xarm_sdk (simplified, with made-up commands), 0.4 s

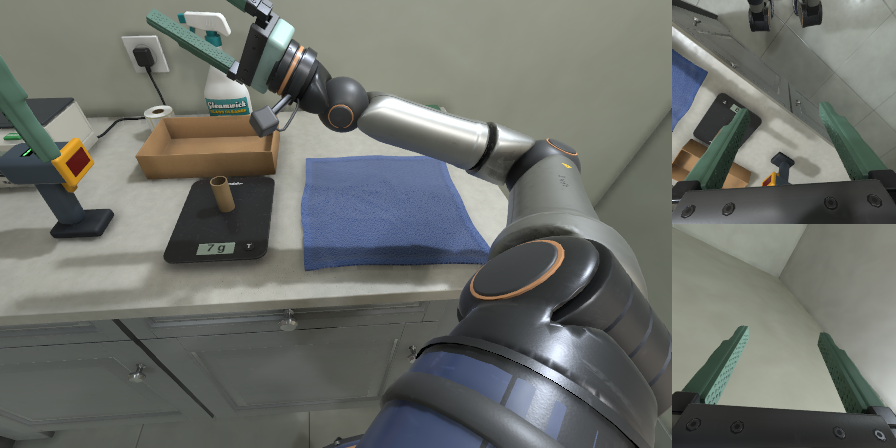R 501 -248 1262, 67 51 53, -62 0 79, 80. L 347 -25 1220, 0 0 -100, 0 100 0, 80. Camera 93 -61 1320, 47 -53 -71, -75 -66 0
right.set_servo_cartesian([501.5, -247.7, 1261.6, 55.8, 18.4, 115.2])
right.set_gripper_position(850)
left.set_servo_cartesian([346.7, -24.8, 1219.6, 180.0, 0.0, -180.0])
left.set_gripper_position(850)

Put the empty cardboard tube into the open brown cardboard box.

right.set_servo_cartesian([538.8, -204.8, 1204.1, 78.2, 23.5, 124.8])
left.set_servo_cartesian([346.9, -24.7, 1219.5, 180.0, 0.0, -180.0])
